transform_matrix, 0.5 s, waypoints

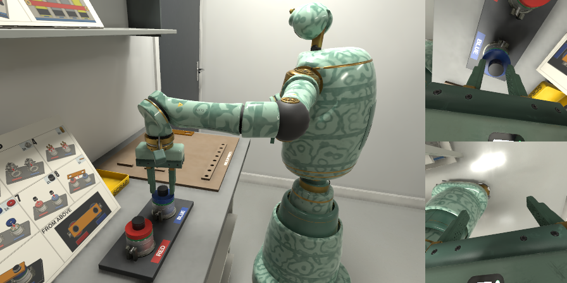R 286 -295 768, 0 0 -100, 28 -96 0, 110. L 306 654 944, 0 0 -100, 90 43 0, 39. Base. Camera -87 1119 1331, 43 -81 -39, -88 -48 3
right matrix: 0.961 0.276 0.001 0.286 0.276 -0.961 -0.005 -0.295 -0.001 0.005 -1.000 0.768; gripper: 0.110
left matrix: -0.432 0.902 -0.003 0.306 0.902 0.432 -0.005 0.654 -0.003 -0.005 -1.000 0.944; gripper: 0.039
base: 0.000 0.000 0.000

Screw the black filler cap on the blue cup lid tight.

right matrix: 0.961 0.276 0.001 0.286 0.276 -0.961 -0.004 -0.295 -0.001 0.004 -1.000 0.768
left matrix: -0.381 0.925 -0.004 0.306 0.925 0.381 -0.005 0.654 -0.003 -0.005 -1.000 0.944; gripper: 0.000
